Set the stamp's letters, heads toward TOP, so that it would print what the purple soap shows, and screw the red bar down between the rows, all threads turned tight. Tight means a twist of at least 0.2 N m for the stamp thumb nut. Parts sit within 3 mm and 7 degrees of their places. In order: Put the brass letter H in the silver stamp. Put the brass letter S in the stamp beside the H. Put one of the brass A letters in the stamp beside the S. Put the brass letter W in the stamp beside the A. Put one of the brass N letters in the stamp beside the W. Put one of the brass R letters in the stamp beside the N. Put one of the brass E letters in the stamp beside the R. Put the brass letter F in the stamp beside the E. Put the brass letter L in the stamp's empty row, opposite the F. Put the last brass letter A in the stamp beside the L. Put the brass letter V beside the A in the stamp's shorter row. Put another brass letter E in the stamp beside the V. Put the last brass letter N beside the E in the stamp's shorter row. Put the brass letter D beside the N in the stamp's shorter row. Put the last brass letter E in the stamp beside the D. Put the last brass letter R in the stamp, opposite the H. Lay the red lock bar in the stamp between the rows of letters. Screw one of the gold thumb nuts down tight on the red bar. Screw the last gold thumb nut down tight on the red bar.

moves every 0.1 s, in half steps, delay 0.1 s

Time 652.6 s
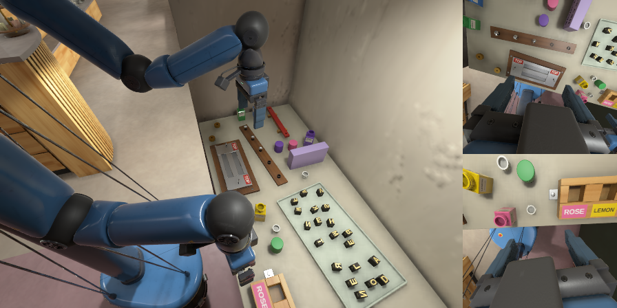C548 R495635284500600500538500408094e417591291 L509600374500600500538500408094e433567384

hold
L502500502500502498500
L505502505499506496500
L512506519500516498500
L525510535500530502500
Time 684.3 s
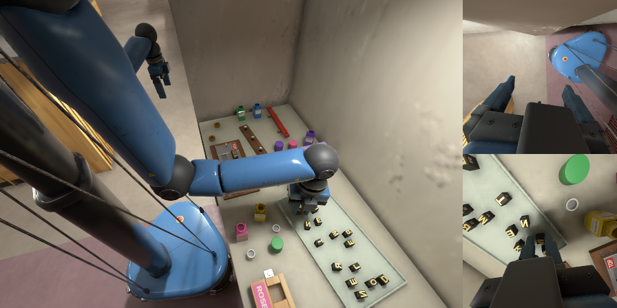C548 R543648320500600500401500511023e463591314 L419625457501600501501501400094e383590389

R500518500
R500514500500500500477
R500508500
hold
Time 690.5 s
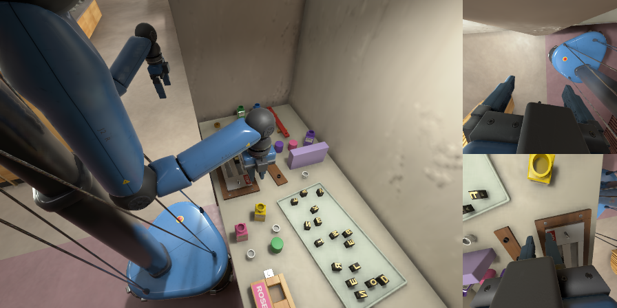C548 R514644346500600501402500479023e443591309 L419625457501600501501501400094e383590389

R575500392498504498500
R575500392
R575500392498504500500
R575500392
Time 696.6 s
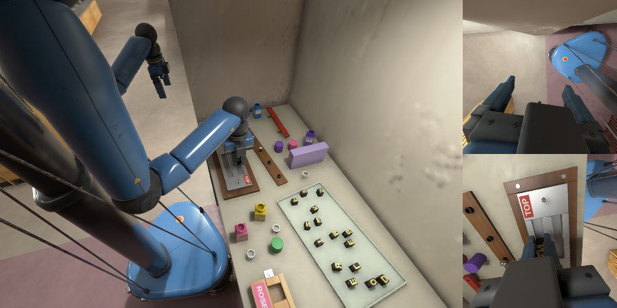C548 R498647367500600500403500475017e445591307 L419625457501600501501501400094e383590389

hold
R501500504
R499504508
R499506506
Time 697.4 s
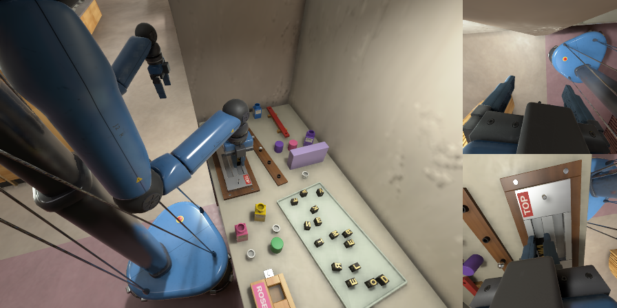C548 R498650368500600500403500475017e446591307 L419625457501600501501501400094e383590389

R498508502
hold
hold
R500500500500500500510
R500500500500500500506
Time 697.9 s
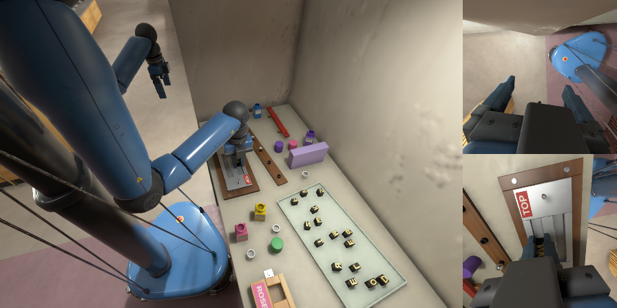C548 R498651368500600500403500475017e446591307 L419625457501600501501501400094e383590389

hold
hold
R500498500
R500492500
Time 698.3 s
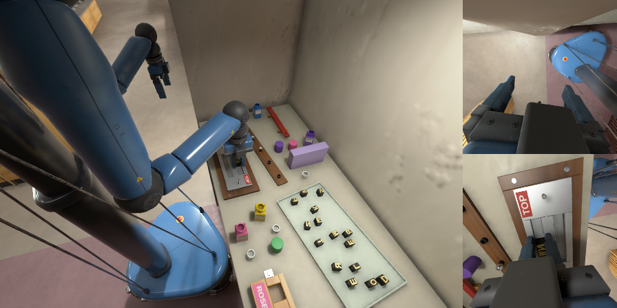C548 R498651368500600500403500475023e446591307 L419625457501600501501501400094e383590389

R500484500
R502472498
R505466495
R520474483500498500500
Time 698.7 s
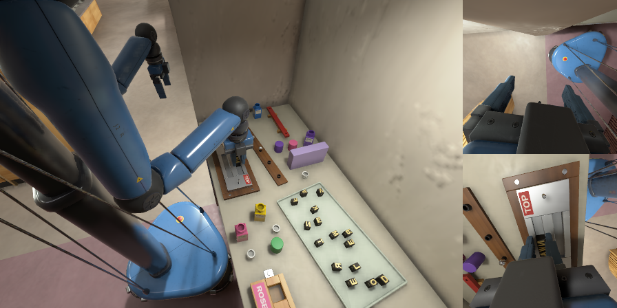C548 R498646368500600500403500475023e446591307 L419625457501600501501501400094e383590389

R540488467500496500500
R562498448500496500500
R580500433500496500500
R591500426498494500500
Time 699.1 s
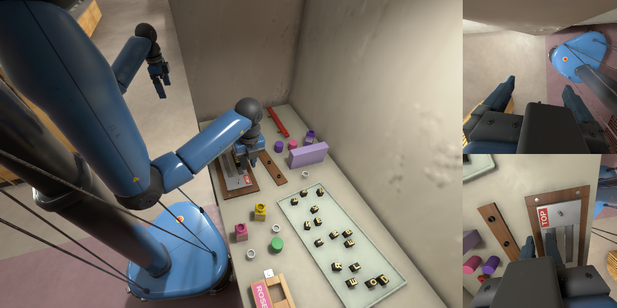C548 R509644359500600501404500473023e446591309 L419625457501600501501501400094e383590389

R597500421498494498500
R597500419500496498500
R597500419500496498500
R597500421498494498500
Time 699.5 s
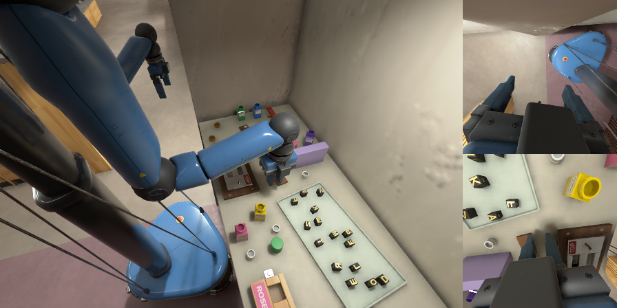C548 R529644342500600501405500469023e453591314 L419625457501600501501501400094e383590389

R599498421
R599498419498496500500
R599500419498494500500
R597500421500494498500
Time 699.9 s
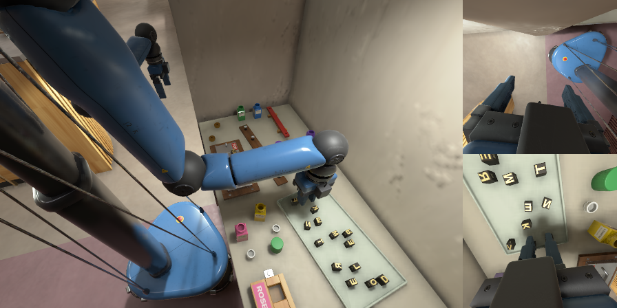C548 R550644324499600500406499466023e469590316 L419625457501600501501501400094e383590389

R593498426500496498500
R579500436498496498500
R562504448498496498500
R538510469
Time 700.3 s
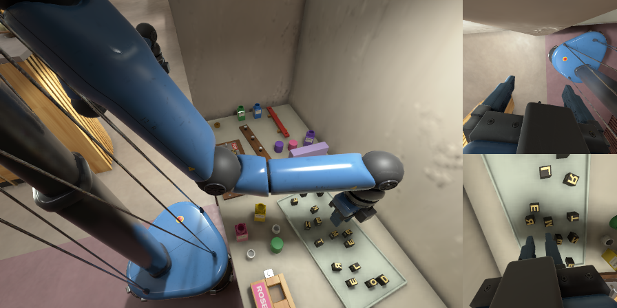C548 R569645309500600500407500462023e487584313 L419625457501600501501501400094e383590389

R518512486500498500500
R505510495
R502502500
hold
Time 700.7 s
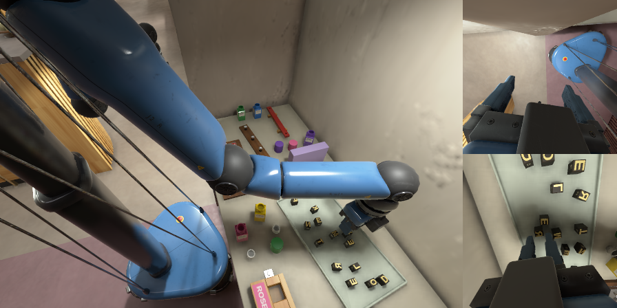C548 R573647306499600500408500461023e494581311 L419625457501600501501501400094e383590389

hold
R500506500
R500512500
R500518500
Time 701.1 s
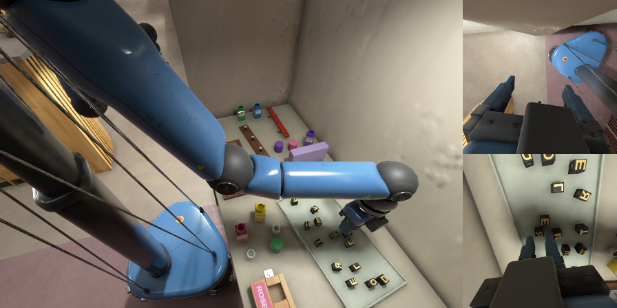C548 R573648306500600500408500461023e494581311 L419625457501600501501501400094e383590389

R500520500
R500520500
R500514500500500498477
R500508500
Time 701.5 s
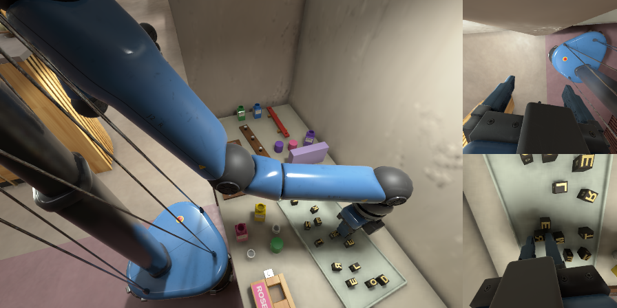C548 R573652306500600500408500461023e494581311 L419625457501600501501501400094e383590389

hold
hold
hold
hold
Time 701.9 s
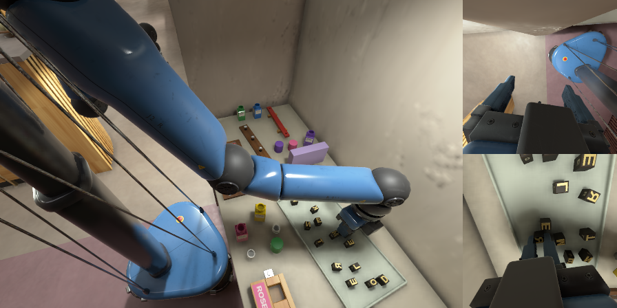C548 R573653306500600500408500461017e494581311 L419625457501600501501501400094e383590389

R500498500
R500492500
R500482500
R498464500
R496452502500496500500
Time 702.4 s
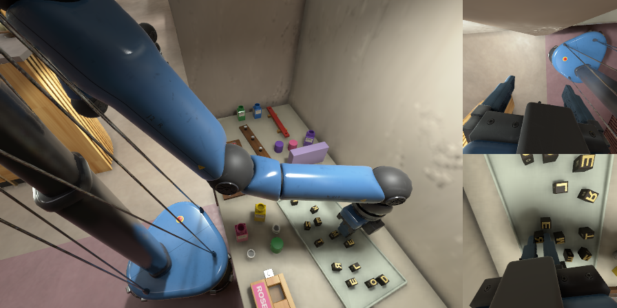C548 R573651306500600500408500461017e494581311 L419625457501600501501501400094e383590389

R485456510500476502500
R472468522500454502500
R450482539500430500500
R428496555500410500500
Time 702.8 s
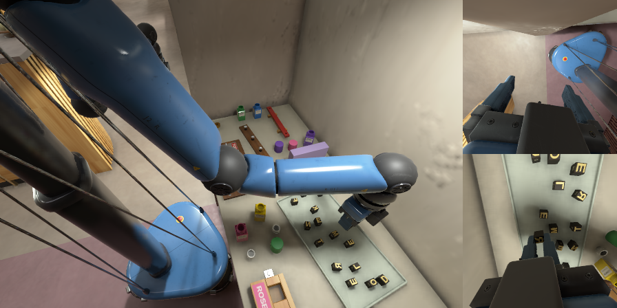C548 R570642308500600500416500445017e490583312 L419625457501600501501501400094e383590389

R412500568500400500500
R404500573500398500500
R401500575500396502500
R401500577500396502500
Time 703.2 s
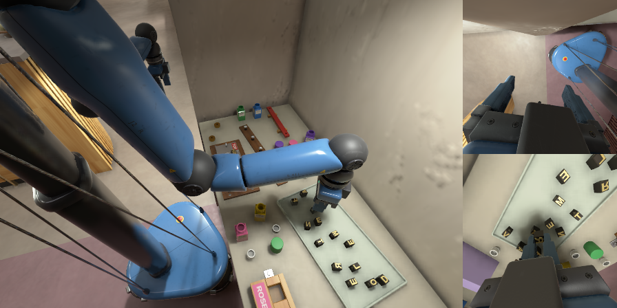C548 R552641322501600500474500403017e472589315 L419625457501600501501501400094e383590389

R403500577500398502500
R403502575500398502500
R403502575500398502500
R403500577502396500500
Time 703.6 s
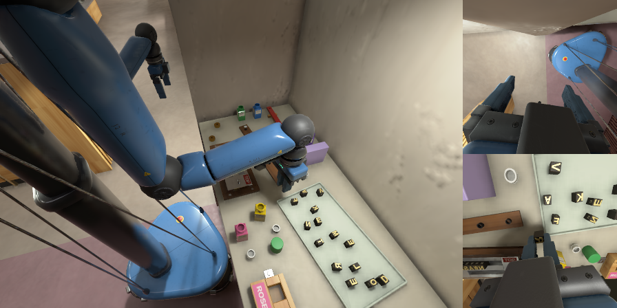C548 R530641339500600499550499413017e455591315 L419625457501600501501501400094e383590389

R403500577502396500500
R406502572500398502500
R419502563500402502500
R436504550502412502500
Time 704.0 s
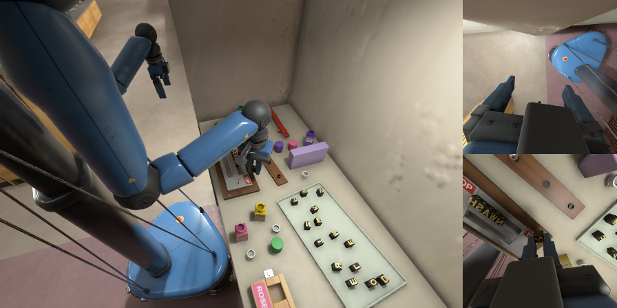C548 R509641355501600499597499474017e445591308 L419625457501600501501501400094e383590389

R460518535502436502500
R480530519500464502500
R493528507500484500500
R498520502
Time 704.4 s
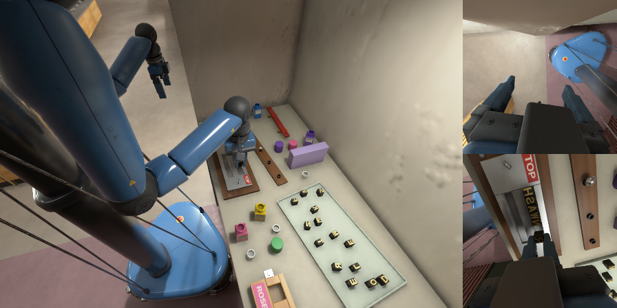C548 R499645363500600500597500523017e444591306 L419625457501600501501501400094e383590389

R500512500
hold
hold
hold
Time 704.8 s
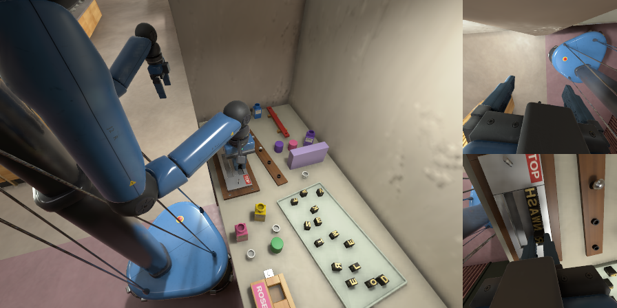C548 R499648363500600500597500525017e444591305 L419625457501600501501501400094e383590389

R500500502
R501502506
R501504508
R501506504
R498508502
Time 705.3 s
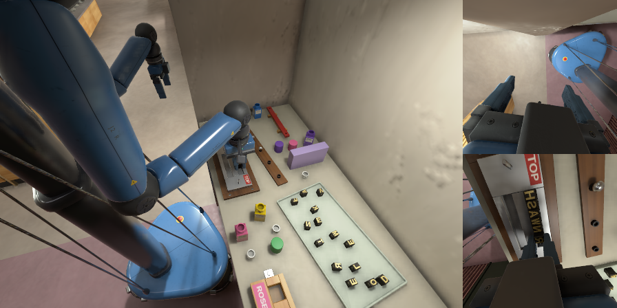C548 R499648364500600500597500525017e444591306 L419625457501600501501501400094e383590389

R498510500
R500510500
R500506502
R501504504
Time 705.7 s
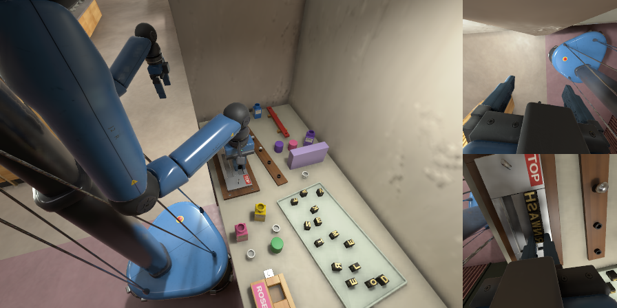C548 R499650365500600500597500525017e445591306 L419625457501600501501501400094e383590389

hold
R500500500
hold
hold
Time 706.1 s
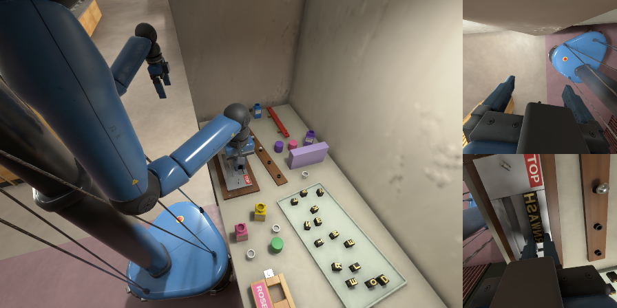C548 R499651365501600500597500525017e445591306 L419625457501600501501501400094e383590389

R500500500500500502510
R500500500500500502506
R500500500500500500500
hold
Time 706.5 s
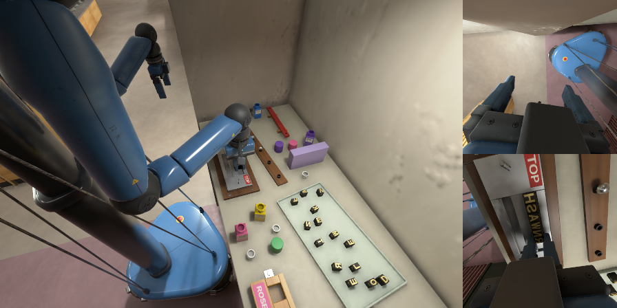C548 R499651365500600500597500525021e445591306 L419625457501600501501501400094e383590389

hold
hold
R500496500
R500486500
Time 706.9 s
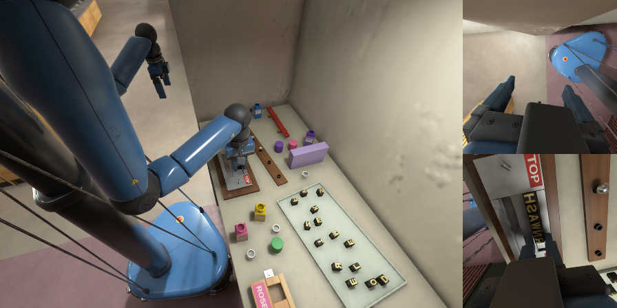C548 R499651365500600500597500525023e445591306 L419625457501600501501501400094e383590389

R502476498500502500500
R503466496500506500500
R514470486500520500500
R532484470500540500500
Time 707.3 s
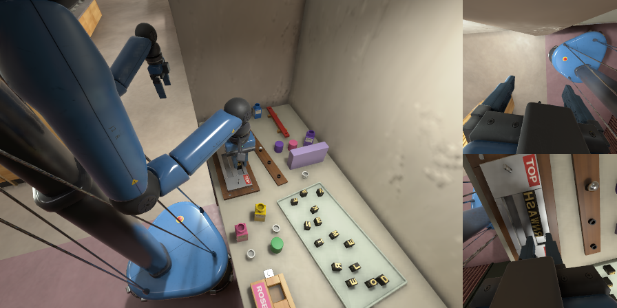C548 R500645364500600500598500521023e445591306 L419625457501600501501501400094e383590389

R556494449500558500500
R576498428500568500500
R588500416498572500500
R594500412498574500500
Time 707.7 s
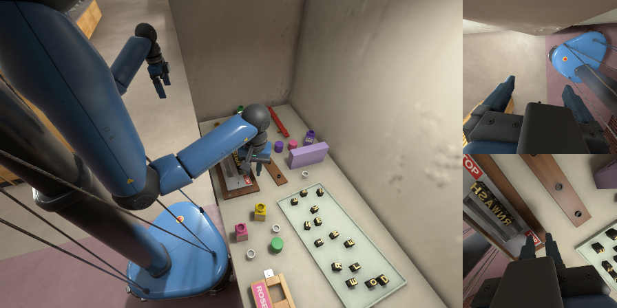C548 R513644352500600501597501477023e445591309 L419625457501600501501501400094e383590389

R595500409498574498500
R595500409498574498500
R595500409498574498500
R596500411500574498500
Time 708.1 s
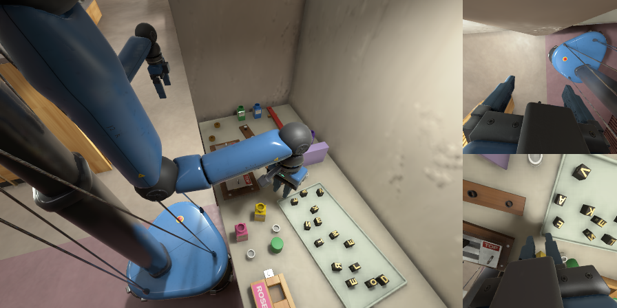C548 R534644332500600500570501428023e454591314 L419625457501600501501501400094e383590389

R588500418500572498500
R574502430498568500500
R552508449498554500500
R529514472498534498500
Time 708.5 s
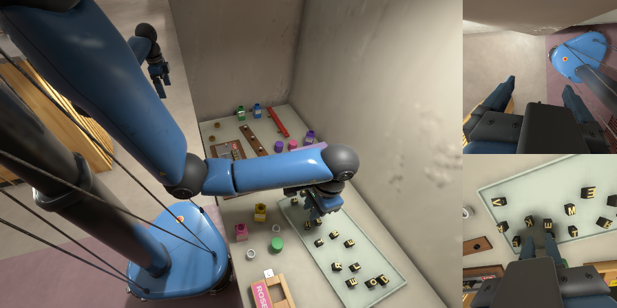C548 R551645315499600500524501403023e470589314 L419625457501600501501501400094e383590389

R513512490498518498500
R504504498
R500500500
hold
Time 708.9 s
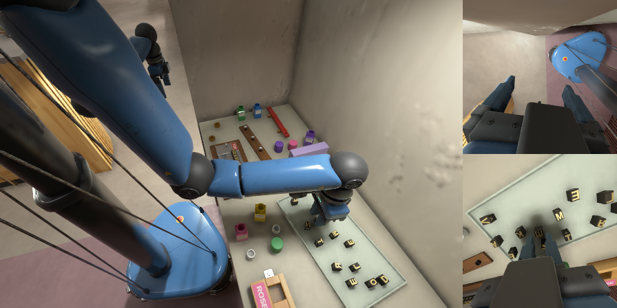C548 R554647313500600500512500401023e474589313 L419625457501600501501501400094e383590389

hold
R500506500
R500512500
R498518500
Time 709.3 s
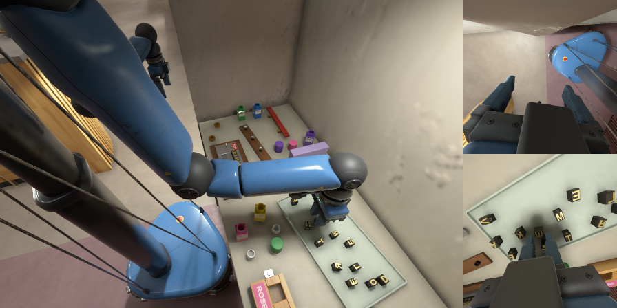C548 R554648313500600500512500401023e473589313 L419625457501600501501501400094e383590389

R500520500
R500520500
R500514500502500500477
R500508500
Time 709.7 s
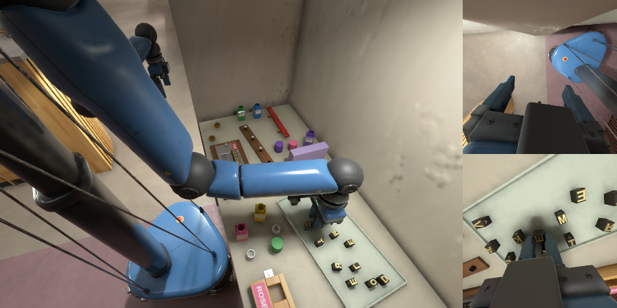C548 R554652313500600500512500401023e474589313 L419625457501600501501501400094e383590389

hold
hold
hold
hold
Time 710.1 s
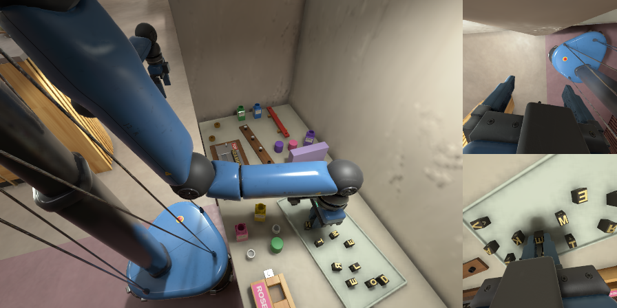C548 R554653313500600500512500401017e474589313 L419625457501600501501501400094e383590389

R500498500
R500492500
R500482500
R498464500500498500500
R496450502500494500500
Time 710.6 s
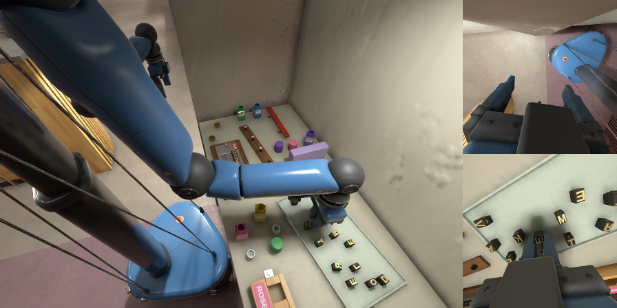C548 R554650313500600500513500401017e474589313 L419625457501600501501501400094e383590389

R486454514500480500500
R469470526500462500500
R445486547500444500500
R426496566500430500500
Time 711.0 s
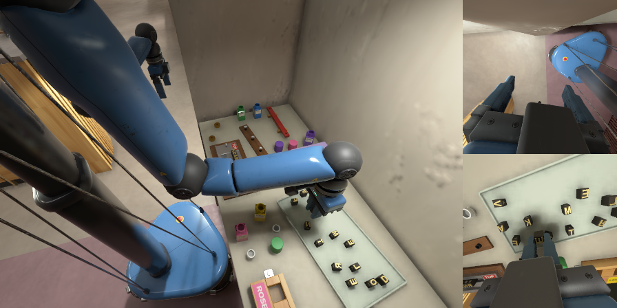C548 R549642317501600500533500406017e470589314 L419625457501600501501501400094e383590389

R411500578500426500500
R404500583500424502500
R402500585500424502500
R404500585500424500500
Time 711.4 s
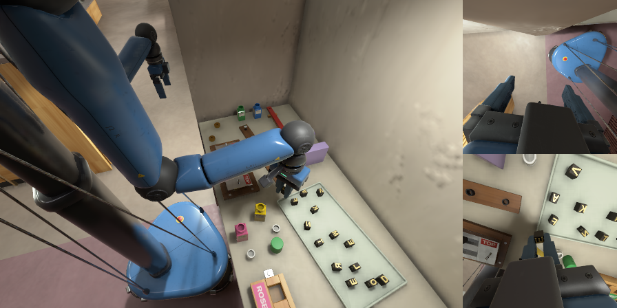C548 R529641334500600500579500439017e454591314 L419625457501600501501501400094e383590389

R404500585502424500500
R408500582502424502500
R417500575500426502500
R431504561500432502500
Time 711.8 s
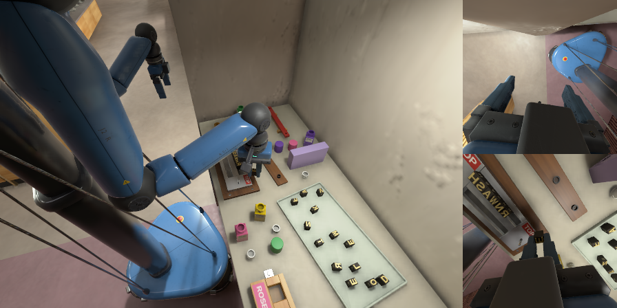C548 R509641352501600499600499492017e443591308 L419625457501600501501501400094e383590389

R455516540502450502500
R478528521502470502500
R493530509
R498522502
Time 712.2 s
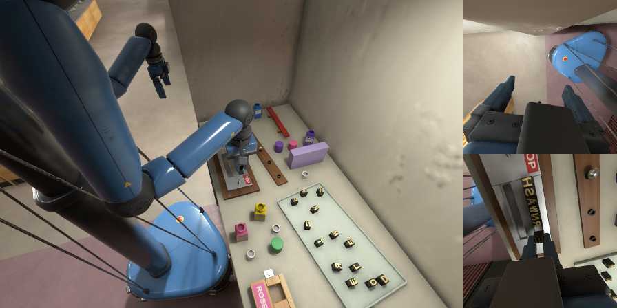C548 R500645360500600500597500525017e442590305 L419625457501600501501501400094e383590389

R500510500500500500500
R500502500
hold
hold
hold
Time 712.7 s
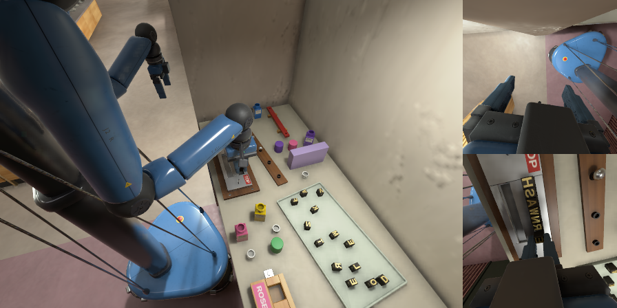C548 R500648360500600500597500525017e443590305 L419625457501600501501501400094e383590389

R501502504
R499504508
R499506508
R499508504
R500508502
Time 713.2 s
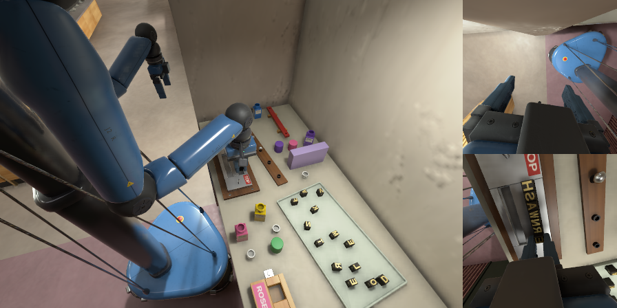C548 R500649361500600500597500525017e443590305 L419625457501600501501501400094e383590389

R500510500
R500508502
R500506502
R500504502
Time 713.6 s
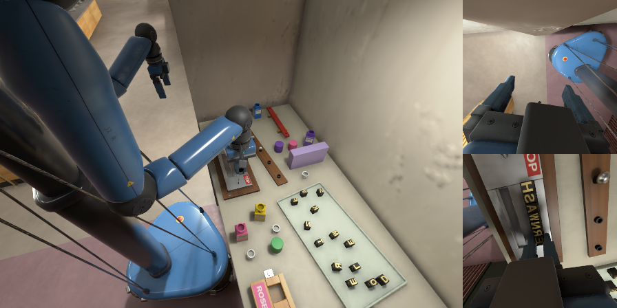C548 R500651362500600500597500525017e443591305 L419625457501600501501501400094e383590389

hold
hold
R500500502502500500510
R500500502502500500506
hold
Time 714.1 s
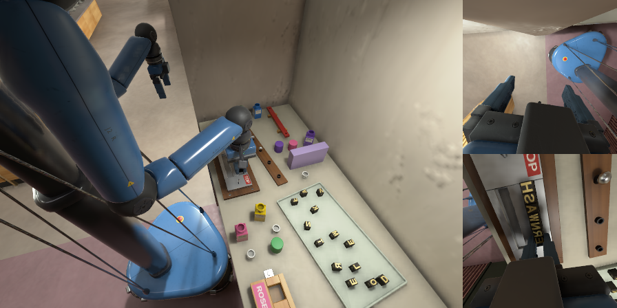C548 R500651362500600500597500525017e443591305 L419625457501600501501501400094e383590389

hold
hold
R500492500
R500482498
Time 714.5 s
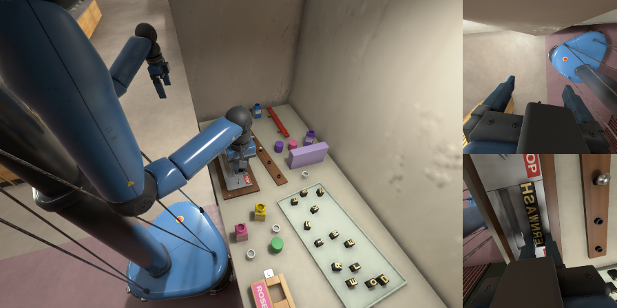C548 R500651362500600500597500525023e443591305 L419625457501600501501501400094e383590389

R500470498
R505466493
R522476483498502500500
R540490469498504500500
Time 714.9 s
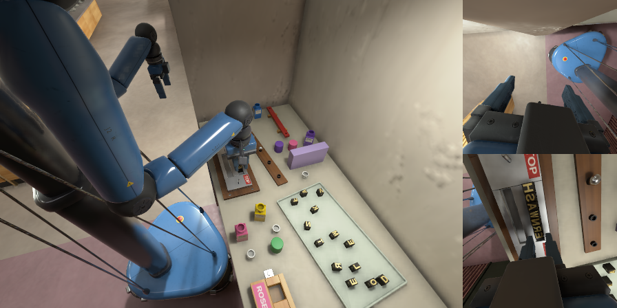C548 R500645361500600501597500525023e443590305 L419625457501600501501501400094e383590389

R562498450500506500500
R581500435500508500500
R590500428500508500500
R593500426500506498500
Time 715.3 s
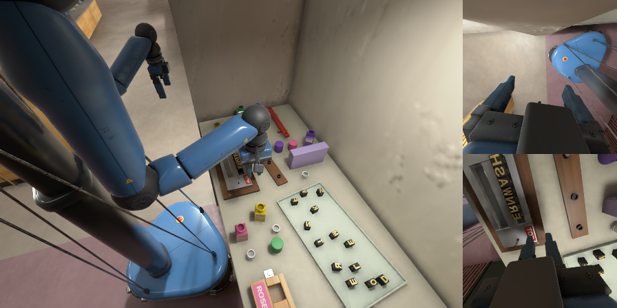C548 R513644351500600501598500521023e445591310 L419625457501600501501501400094e383590389

R595500425498506498500
R592500428498506498500
R577502438498506498500
R558506452498506498500
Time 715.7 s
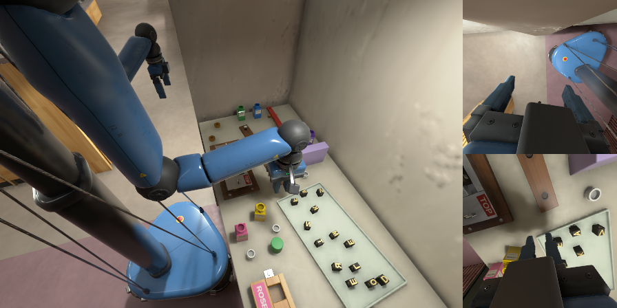C548 R533644335500600501599500516023e456591315 L419625457501600501501501400094e383590389

R535512471
R517514488500502500500
hold
R502500500
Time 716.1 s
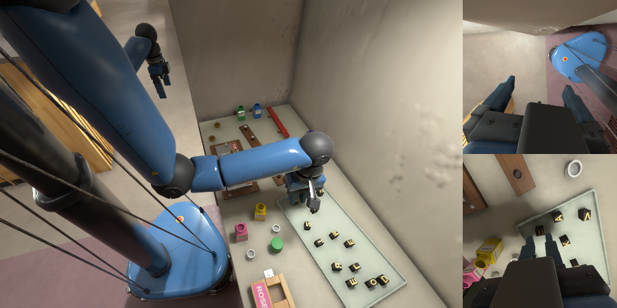C548 R542647328500600500599500513023e463591315 L419625457501600501501501400094e383590389

hold
hold
R498506500
R498512500500498500500
R500518500
